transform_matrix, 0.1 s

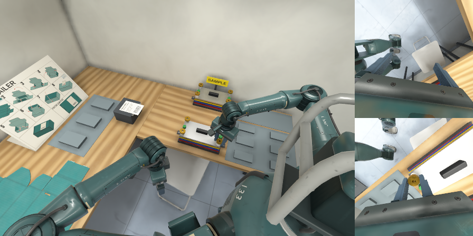R 390 -109 947, -1 0 -100, 91 41 0, 29. L 320 220 998, 0 0 -100, 100 -10 0, 110. Base. Camera 67 263 1654, 58 -26 -77, -39 -92 2
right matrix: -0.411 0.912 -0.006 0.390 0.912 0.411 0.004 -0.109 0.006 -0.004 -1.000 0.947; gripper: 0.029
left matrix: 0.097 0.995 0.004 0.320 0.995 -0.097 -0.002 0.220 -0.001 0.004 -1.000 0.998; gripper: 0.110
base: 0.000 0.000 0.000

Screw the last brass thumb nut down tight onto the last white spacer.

right matrix: -0.056 0.998 -0.009 0.390 0.998 0.056 0.001 -0.109 0.002 -0.009 -1.000 0.947; gripper: 0.023
left matrix: 0.098 0.995 0.003 0.320 0.995 -0.098 -0.002 0.221 -0.001 0.003 -1.000 0.998
